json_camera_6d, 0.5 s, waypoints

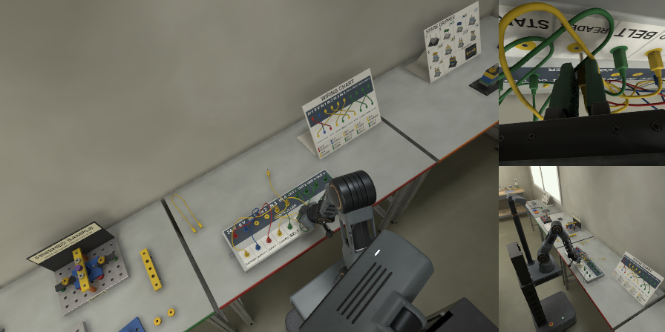R 225 221 1294, -31 28 91, -56 72 -42, 12. Base. Camera 1287, -13 -57 -81
{"arm": {"position": [0.225, 0.221, 1.294], "rotation": [0.770, 0.635, 0.062, -0.558, 0.718, -0.415], "gripper": 0.012}, "base": [0.000, 0.000, 0.000]}

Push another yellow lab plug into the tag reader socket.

{"arm": {"position": [0.233, 0.223, 1.295], "rotation": [0.770, 0.635, 0.062, -0.558, 0.718, -0.415], "gripper": 0.000}, "base": [0.000, 0.000, 0.000]}
